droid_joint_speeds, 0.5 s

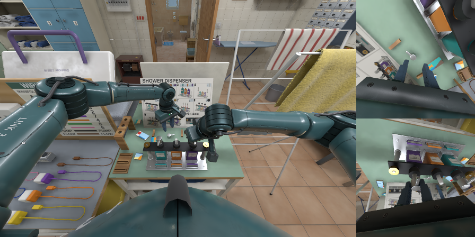R joints 75 37 -84 127 -125 85 68, 407 -68 173, 39 15 -91, -36 93 0, 22. L joints 90 12 -109 69 97 -73 -84, 533 50 104, -1 1 -100, -64 77 1, 37. Torso joints 453. Base. Head 0 44. Camera 112 0 565, 72 0 -69, 0 -100 0

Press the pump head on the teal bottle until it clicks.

[0.00, 0.00, 0.00, 0.00, 0.00, 0.00, 0.00, 0.87, -0.11, -0.12, -0.07, -0.26, 0.04, 0.08, 1.02, 0.67, 0.000, 0.000, 0.000, 0.000, 0.00, 0.00]
